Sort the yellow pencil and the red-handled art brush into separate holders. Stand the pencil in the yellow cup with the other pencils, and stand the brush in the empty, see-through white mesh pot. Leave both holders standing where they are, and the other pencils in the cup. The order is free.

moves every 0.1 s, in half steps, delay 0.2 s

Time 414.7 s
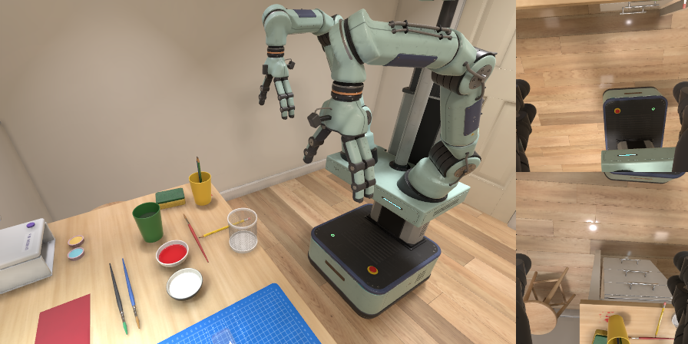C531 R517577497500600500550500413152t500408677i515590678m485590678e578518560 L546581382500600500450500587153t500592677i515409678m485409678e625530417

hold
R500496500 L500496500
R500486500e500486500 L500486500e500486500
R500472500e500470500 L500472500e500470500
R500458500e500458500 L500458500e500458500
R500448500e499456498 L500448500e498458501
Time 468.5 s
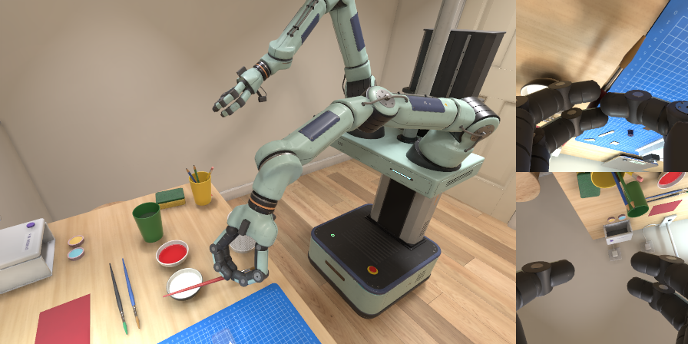C531 R470568460426553458535476409057t500460666i515539667m485539667e576485542 L486626347462587469576510436000t500510658i515489660m485496659e579553427

L501458516479532494500t500498499m500502499
L500460515479532492500t500497499i500504498
L501462516479532492500t500498499
L501464516477530492500t500498499
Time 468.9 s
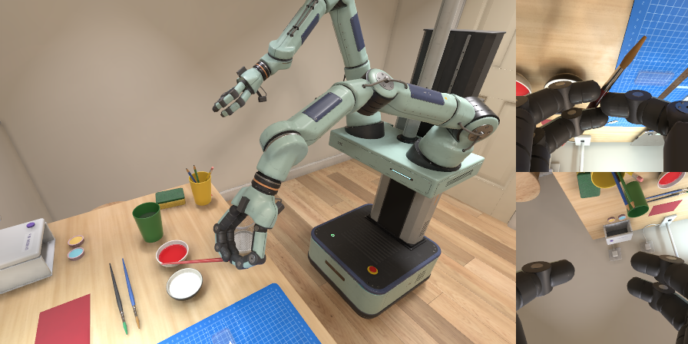C531 R469568460426553458535476409057t500460666i515539667m485539667e576485542 L486617349459585466561499421000t500510658i515489660m485496659e580547432

L500466521477530492500t500497499i500505497m500502499
L500466521477530492500t500499500i500503498m500501500
L501466518477530492500i500504498
L501470518476530491500t500498499i500504497m500502499
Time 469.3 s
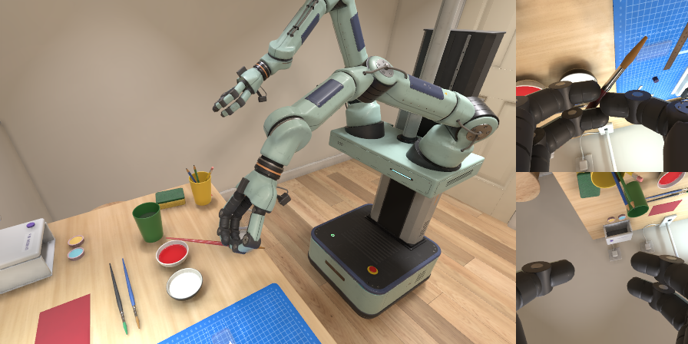C531 R470568460426553458535476409057t500460666i515539667m485539667e576485542 L486610353455581463541482411000t500510658i515490660m485496659e581540440

L501472518476530491500t500497499i500505497
L500472521476530491500m500503498
L502472520476530491500t500496498i500506496
L500472521476528491500
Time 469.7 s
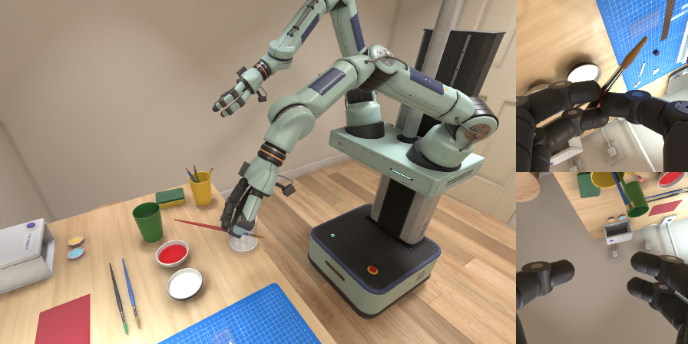C531 R470568460426553458535476409057t500460666i515539667m485539667e576485542 L486603357452578460519464409000t500510658i515490660m485496659e583534446

L501474518476528491500m500503498
L500476521474528489500t500497499m500502499
L500474521474528489500m500503499
L500474521474526489500m500502499
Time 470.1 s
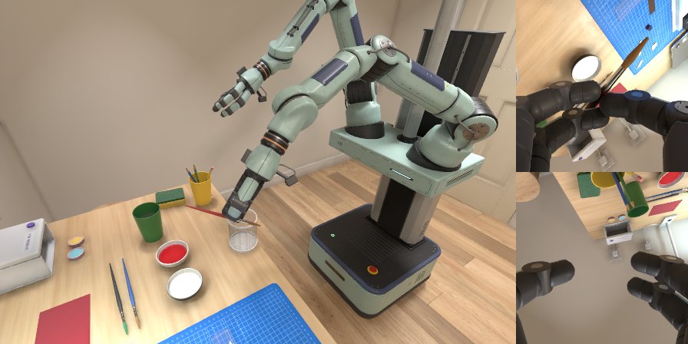C531 R470568460426553458535476409057t500460666i515539667m485539667e576485542 L486597361448574457497448414000t500509658i515490659m485497659e585529451

L502476520474526489500m500503498
L502478520474526489500
L500478521474526489500i500507496
L500478521474526489500
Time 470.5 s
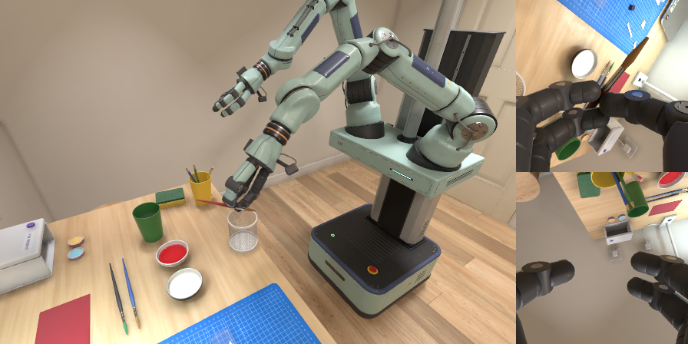C531 R470568460426553458535476409057t500460666i515539667m485539667e576485542 L486592365445570454477434428000t500509658i515490659m485497659e587524457

L500480521473526487500
L502480520471524488500
L500480521471524488500
L500482521471524488500
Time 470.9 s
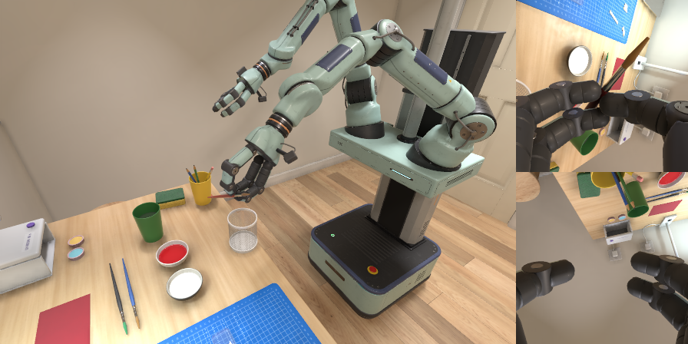C531 R470568460426553458535476409057t500460666i515539667m485539667e576485542 L486587369442566452459425448000t500509658i515490659m485497659e591520460

L500482521471524488500
L502484520471522488500
L501484518471522486500
L499486519471522486500
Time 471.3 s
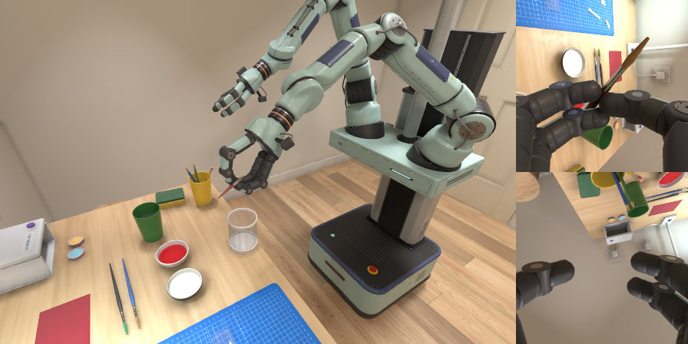C531 R470568460426553458535476409057t500460666i515539667m485539667e576485542 L486583374439560449445421473000t500509658i515490659m485497659e594516464

L499486519471522486500
L501486518471520486500
L499486519471520486500
L501490516471520486500
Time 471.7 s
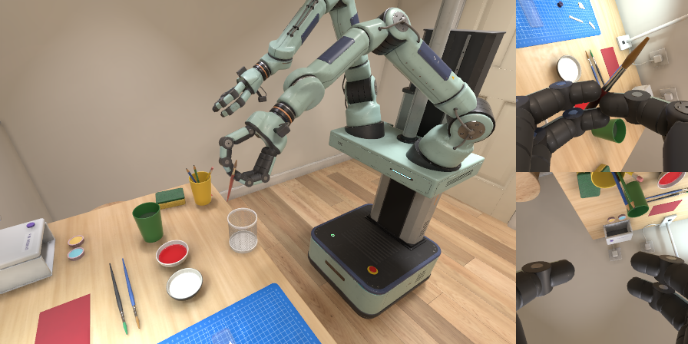C531 R470568460426553458535476409057t500460666i515539667m485539667e576485542 L486580378436555446433425503000t500509658i515490659m485497659e597512467

L501492516469520487500
L501492516469520487500
L500494515469518487500
L499498511473516487500i500507495
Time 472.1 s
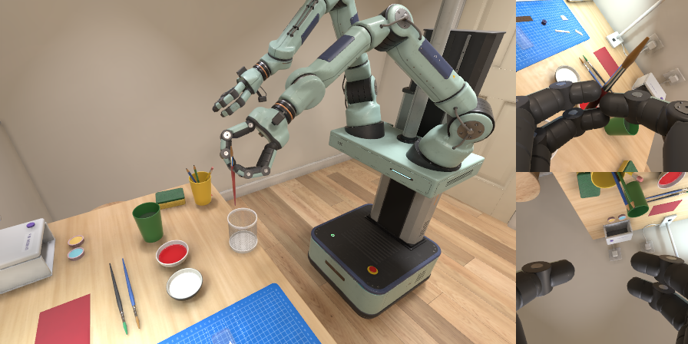C531 R470568460426553458535476409057t500460666i515539667m485539667e576485542 L486577382434550444428436529000t500509658i515490659m485497659e599510470

L501504510478512490500
L500504508485508492500t500498500m500502499
Lt500499500i500504497m500501500
Li500503498
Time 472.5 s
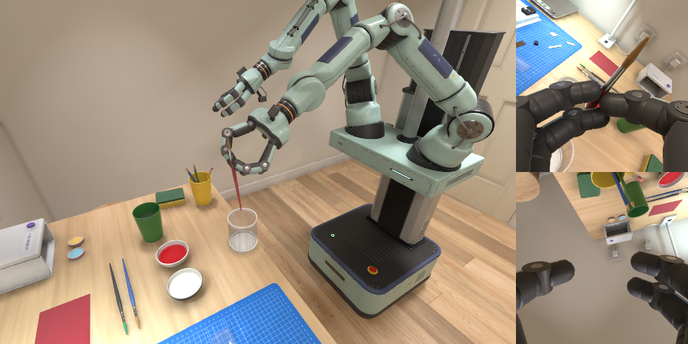C531 R470568460426553458535476409057t500460666i515539667m485539667e576485542 L486577384432546443427448545000t500509658i515490659m485497659e599510471

hold
Lm500501500
L500502500
L496518499501500502500
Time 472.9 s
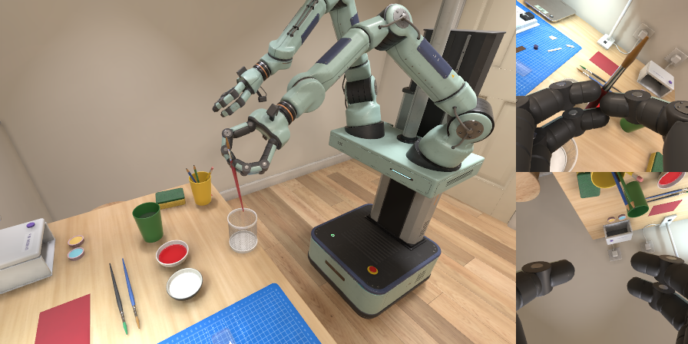C531 R470568460426553458535476409057t500460666i515539667m485539667e576485542 L486577384432545443427451548000t500509658i515490660m485497659e599511472

L491540497499500502500
L488560495497500505500
L490572495498500507500e475524474
L494572495500498506500e475524472
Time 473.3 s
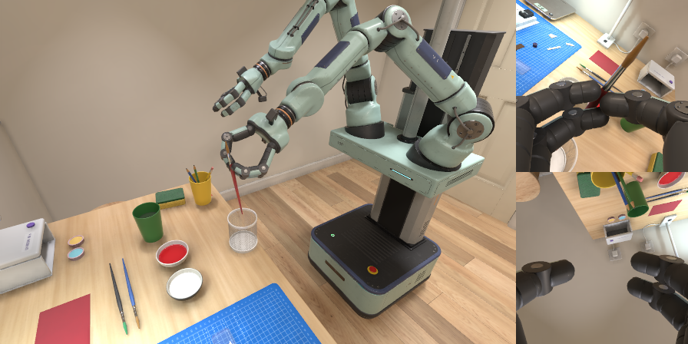C531 R470568460426553458535476409057t500460666i515539667m485539667e576485542 L485581384432545443427451548000t500509659i515490660m485496660e598513471

L496570495499498504500e476526476
L497560497499500504500e480526481
L501550498499500504500
L501536498
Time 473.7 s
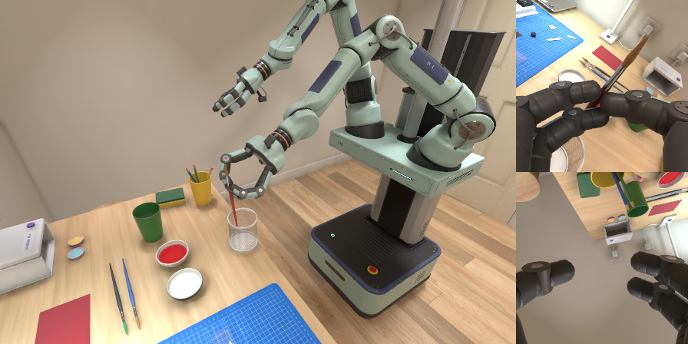C531 R470568460426553458535476409057t500460666i515539667m485539667e576485542 L483596383430541441429448548000t500509659i515490660m485496660e592518467

L500526500t500499500i500503498m500501499
L499516498501500502500i500501500
L501512498t500501500i500499500m500499500
hold
